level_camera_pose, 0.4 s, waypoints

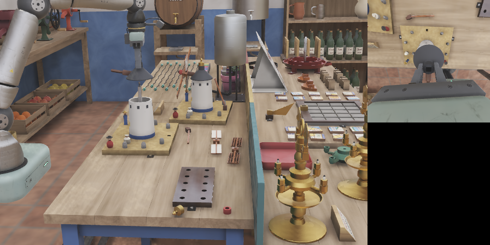R -176 343 1787, 0 100 -1, 2 -1 -100, 27. Base. Camera 647, -1 31 95, 100 3 0
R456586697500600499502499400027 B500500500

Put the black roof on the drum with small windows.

R456589700500600500501500400000
